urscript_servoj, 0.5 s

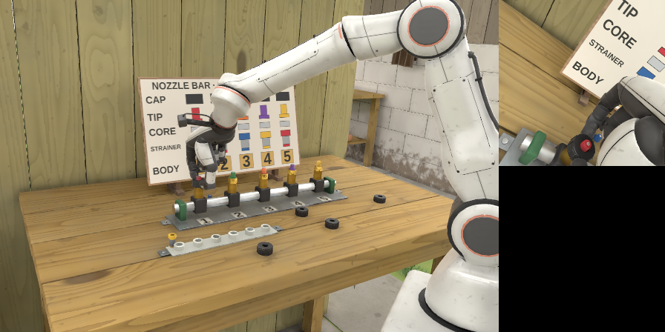R joints -2 17 100 -48 41 50, 712 -34 88, 2 -1 -100, 84 -54 2, 16, tips 22 40 154, 25 90 156, 9 64 89, -15 61 79, -31 59 72. Torso joints 426. Base. Camera 77 825 467, 48 -83 -29, -86 -51 5
servoj([-0.0433, 0.3012, 1.7527, -0.8437, 0.7242, 0.8795])
rq_move(226)
set_thumb([0.022, 0.040, 0.154])
set_index([0.025, 0.090, 0.156])
set_middle([0.009, 0.064, 0.089])
set_ring([-0.015, 0.061, 0.079])
set_little([-0.031, 0.059, 0.072])
set_torso([0.426])
set_base([0.000, 0.000, 0.0000])

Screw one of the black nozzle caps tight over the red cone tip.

servoj([-0.1679, 0.5443, 1.3999, -1.1517, 1.5113, 1.3533])
rq_move(254)
set_thumb([0.026, 0.048, 0.152])
set_index([0.026, 0.083, 0.154])
set_ring([-0.015, 0.062, 0.079])
set_little([-0.030, 0.059, 0.073])
